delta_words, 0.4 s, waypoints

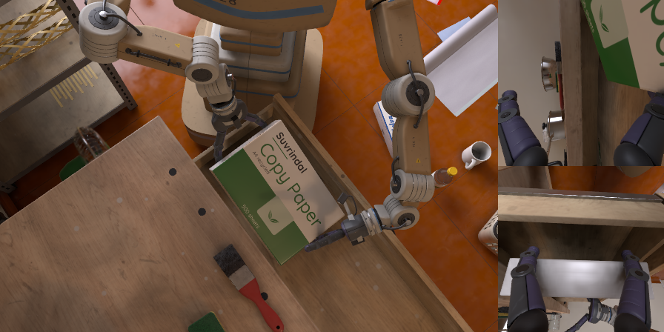R -18 1220 354, 25 91 -34, 80 0 60, 126, tips 0 -75 146, 0 74 147. L 133 1191 91, -92 21 -34, 16 97 15, 126, tips 0 102 126, 0 -102 129. Camera 1323, 0 97 23, 100 0 0

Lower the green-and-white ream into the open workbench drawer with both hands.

R right 15 down 30 near 20 tipnear 1 tipright 1t500500499i500500500 L right 10 up 2 near 9 tipnear 4 ccw 3t500499501i500500500
